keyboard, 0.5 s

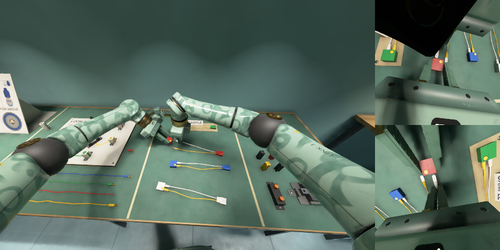R -33 476 378, 0 100 0, 23 0 97, 5. L -95 474 387, 69 70 -16, -22 -1 -97, 26. Base. Camera 508, 0 70 71, 100 0 0

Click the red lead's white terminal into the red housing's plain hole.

R> x4 L> d16 s4 x26
